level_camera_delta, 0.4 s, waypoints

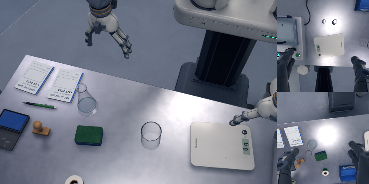R -106 726 613, 3 100 -3, 94 -4 -34, 117, tips 0 -66 148, 12 68 148, -12 68 148. L 321 723 322, 0 100 0, -96 0 29, 126, tips 0 75 145, 12 -74 147, -12 -74 147. Camera 1017, -1 85 52, 100 1 0

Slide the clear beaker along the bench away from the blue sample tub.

R513519480487527483495t500502498i500495499m500495499 L500500500500500500500
